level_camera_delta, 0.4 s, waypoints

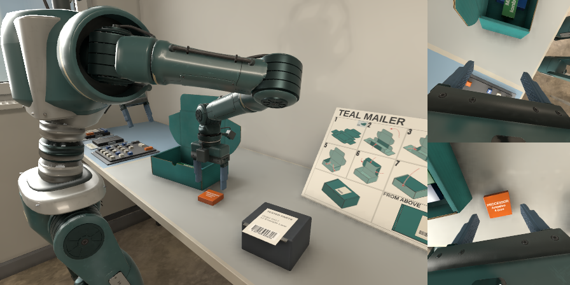R -16 360 777, 0 100 0, 80 0 -59, 84. L -303 245 1117, 31 93 -21, -58 1 -82, 96. Base. Camera 422, -1 29 96, 100 2 0

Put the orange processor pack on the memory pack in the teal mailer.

R500545500500498500500 B500500500
